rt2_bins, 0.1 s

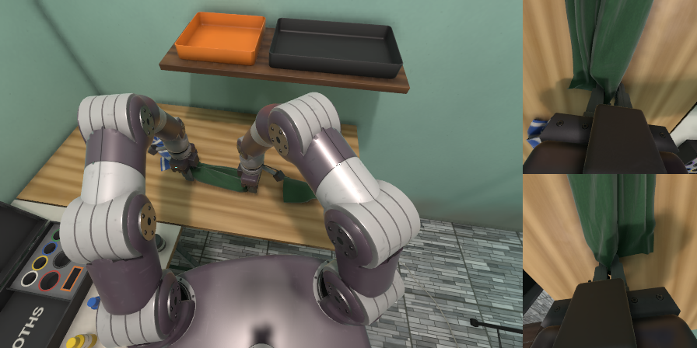R 416 -19 774, 1 1 -100, 94 -33 1, 10. L 493 200 775, -1 0 -100, -95 32 1, 23. Base. Head -6 56. Camera 13 -6 1460, 55 -6 -83, -10 -100 0

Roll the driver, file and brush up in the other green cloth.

0 128 128 128 128 128 128 242 128 128 128 128 128 128 219 128 128 128 128 128
